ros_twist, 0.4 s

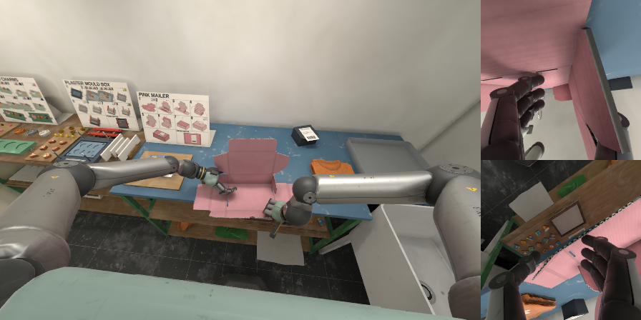R 422 -121 870, 35 5 -93, 41 89 21, 66, tips 0 -43 145, 23 41 147, 0 41 147, -23 40 147. L 562 93 862, 10 -85 -51, 98 -1 20, 53, tips 0 36 145, 23 -35 147, 0 -34 146, -23 -34 147. Base. Head 6 49. Camera 132 9 1538, 65 7 -76, 10 -99 0

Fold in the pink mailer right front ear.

right_twist: {linear: {x: -0.002, y: 0.001, z: 0.002}, angular: {x: 0.00, y: 0.00, z: -0.02}}
right_gripper: {position: 0.065}
right_thumb: {thumb_x: 0.000, thumb_y: 0.000, thumb_z: 0.000}
right_index: {index_x: 0.000, index_y: 0.000, index_z: 0.000}
right_middle: {middle_x: 0.000, middle_y: 0.000, middle_z: 0.000}
right_ring: {ring_x: 0.000, ring_y: 0.000, ring_z: 0.000}
left_twist: {linear: {x: 0.000, y: 0.000, z: 0.000}, angular: {x: 0.00, y: 0.00, z: 0.00}}
left_gripper: {position: 0.048}
left_thumb: {thumb_x: 0.000, thumb_y: 0.000, thumb_z: 0.000}
left_index: {index_x: 0.000, index_y: 0.000, index_z: 0.000}
left_middle: {middle_x: 0.000, middle_y: 0.000, middle_z: 0.000}
left_ring: {ring_x: 0.000, ring_y: 0.000, ring_z: 0.000}
cmd_vel: {linear: {x: 0.000, y: 0.000}, angular: {z: 0.000}}
head: {pan: 0.00, tilt: 0.00}
